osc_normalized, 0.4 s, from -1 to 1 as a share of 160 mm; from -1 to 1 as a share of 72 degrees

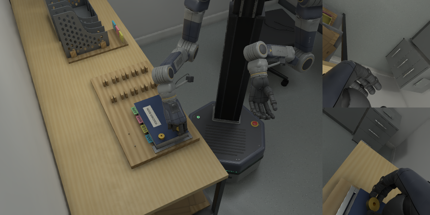R 480 -234 839, -1 0 -100, 84 55 -1, 18, tips 15 31 124, 23 64 125, 7 63 125, -10 40 60, -21 40 54. L 459 103 980, 94 34 2, -4 6 100, 30, tips 15 -24 124, 21 -69 126, 4 -69 125, -13 -70 122, -28 -72 109. Base. Camera 1238 -129 1843, -64 -15 -75, -18 98 -3

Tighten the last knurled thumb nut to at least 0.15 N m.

[-0.004, 0.003, 0.001, -0.001, -0.002, -0.590, 0.95, 0.000, 0.000, 0.000, 0.000, 0.000, 0.000, 0.000, 0.000, 0.000, 0.003, 0.005, -0.007, -0.002, 0.007, -0.007, 0.000, 0.000, 0.000, 0.000, 0.000, 0.000, 0.38, 0.000, 0.000, 0.000, 0.000, 0.000, 0.000, 0.000, 0.000, 0.000, 0.000, 0.000, 0.000, 0.000, 0.000, 0.000, 0.000, 0.000, 0.000]
